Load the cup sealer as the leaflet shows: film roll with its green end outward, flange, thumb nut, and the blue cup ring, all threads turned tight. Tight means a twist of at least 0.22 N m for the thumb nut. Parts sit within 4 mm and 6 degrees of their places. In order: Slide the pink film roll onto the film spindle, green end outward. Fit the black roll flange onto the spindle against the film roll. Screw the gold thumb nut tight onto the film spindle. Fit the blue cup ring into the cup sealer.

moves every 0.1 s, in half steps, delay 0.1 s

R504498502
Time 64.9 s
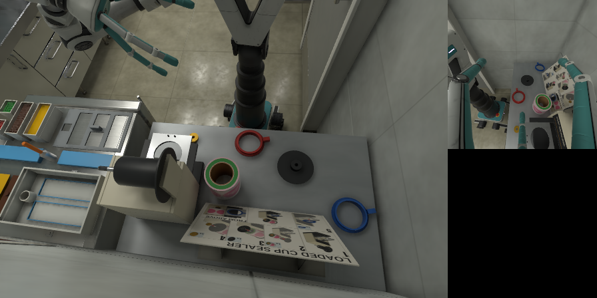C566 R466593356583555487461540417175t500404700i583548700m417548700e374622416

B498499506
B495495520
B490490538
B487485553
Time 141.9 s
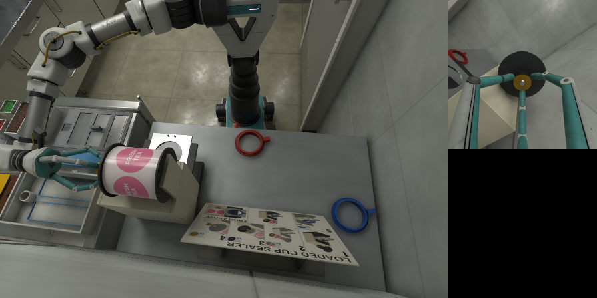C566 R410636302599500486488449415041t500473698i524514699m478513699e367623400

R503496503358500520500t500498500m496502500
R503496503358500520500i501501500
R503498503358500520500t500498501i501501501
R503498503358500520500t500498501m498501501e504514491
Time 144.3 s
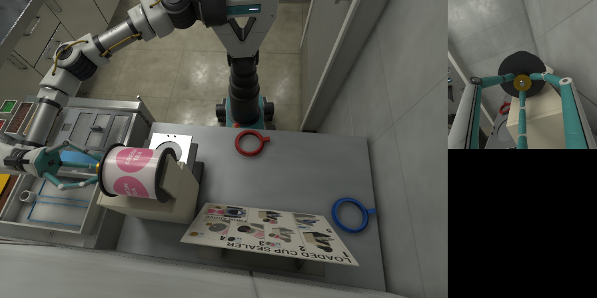C566 R410636302599500486490569428037t500475700i521513700m478512700e369637399

R503496503496500501500t500524491i471482487m530484487
R502496502561500491500t500519494i477485491m524489491
R502496502608500485500t500516495i478486491m522490492
R502496502633500482500t500519494i475483489m525488490e502488492
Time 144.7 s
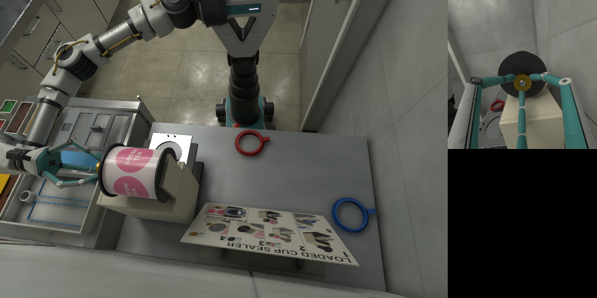C566 R410636303599500486491576435034t500477698i520512699m480511699e369637400

R502496500641500482500t500522493i471482488m529486489
R502496500644500480500t500525491i468480485m532485486
R502498500642500480500
R502498500644500480500t500524492e503486497
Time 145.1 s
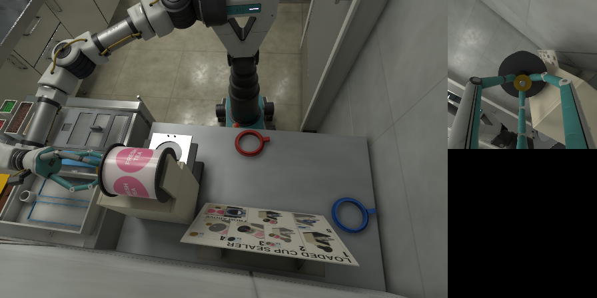C566 R411636303599500486500600501033t500477698i520512699m480511698e368635399

R500498502644500480500
R500500502643500482500
R502500502641500482500
R502500502641500482500
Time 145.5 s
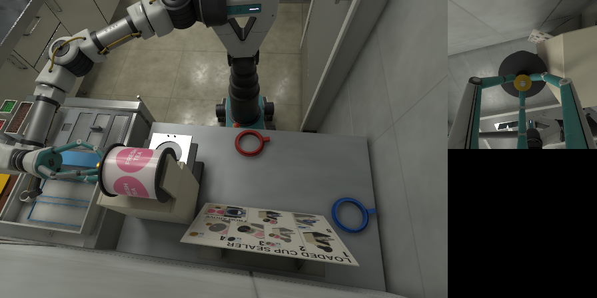C566 R411636302599500486511559580033t500477698i520512699m480511698e368632399

R502500502644500480500e503488497
R502500502644500480500i468479486m532486487
R502500502644500480500
R501500504641500482500
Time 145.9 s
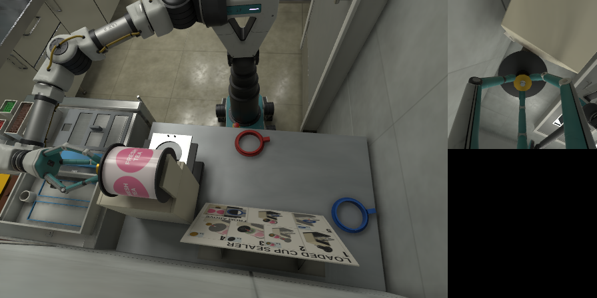C566 R411636302599500486514489598033t500477698i520512699m480511699e368630400

R501500504641500482500
R501500504641500482500e503486497
R501500504642500480500
R501498504644500480500
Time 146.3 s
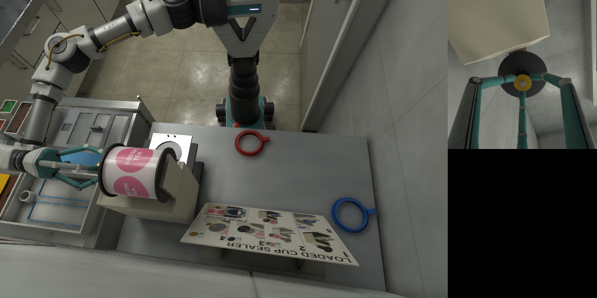C566 R411636302599500486508419559033t500477698i521512699m481511699e368628400

R501498504644500480500
R501498504642500480500
R501498504642500480500e504486493
R501496504642500480500
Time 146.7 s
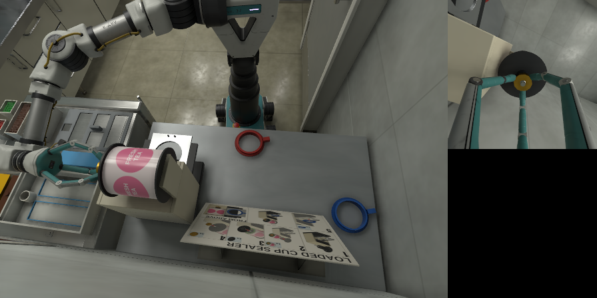C566 R411636302599500486497402480033t500477698i521512699m481512698e367626400

R501496504641500482500
R501496504641500482500
R501494504642500480500
R501494504642500480500e505486487
